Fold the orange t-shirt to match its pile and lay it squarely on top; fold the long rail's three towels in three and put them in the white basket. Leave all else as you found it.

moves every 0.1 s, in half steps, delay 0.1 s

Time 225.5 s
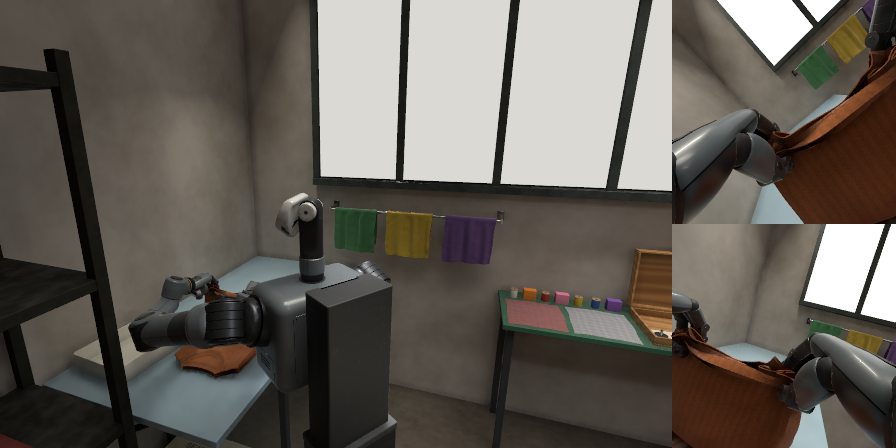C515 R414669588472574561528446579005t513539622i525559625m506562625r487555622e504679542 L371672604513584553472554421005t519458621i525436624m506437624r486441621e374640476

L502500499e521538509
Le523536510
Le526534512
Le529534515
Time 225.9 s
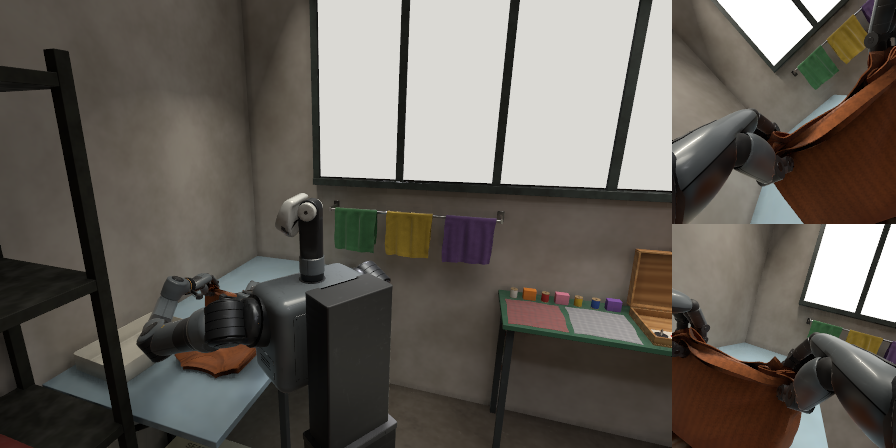C515 R414669588472574561528446579005t513539622i525559625m506562625r487555622e504679542 L371671604513584553472555421005t519458621i525436624m506437624r486442621e378648477

Le529530515
L500500500
hold
hold
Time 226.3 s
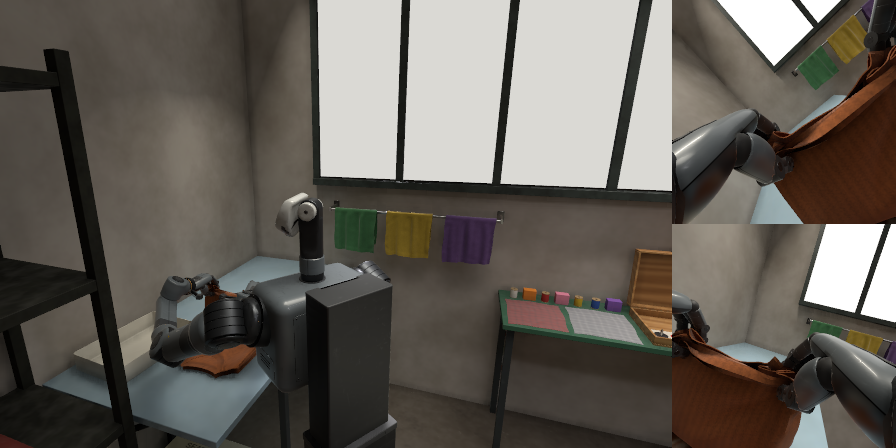C515 R414669588472574561528446579005t513539622i525559625m506562625r487555622e504679542 L371672604513584553472555421005t519458621i525436624m506437624r486442621e384654480

hold
hold
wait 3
R500504494502500499500 L498504494
R498510488 L496510489
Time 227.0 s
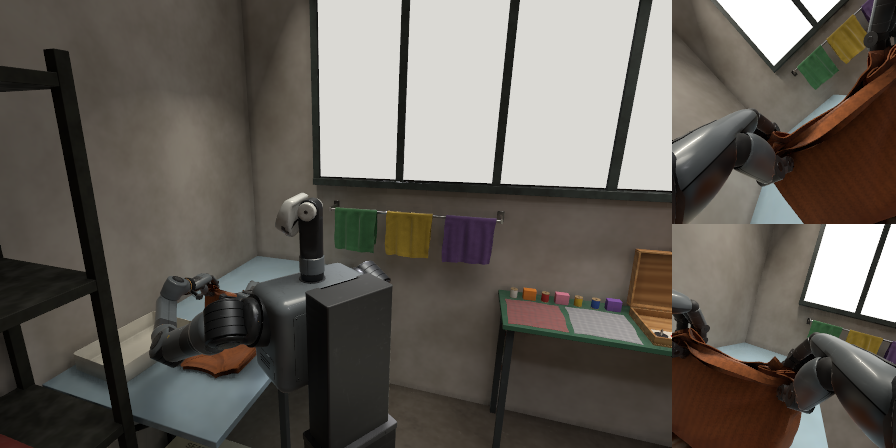C515 R414669588472574561528446579005t513539622i525559625m506562625r487555622e504679542 L371672604513584553472555421005t519458621i525436624m506437624r486442621e384654480

R495514482 L495514482502500499500
R493516477 L493518477
R492520473502500499500 L492520473
R491524471 L491522471502502499500
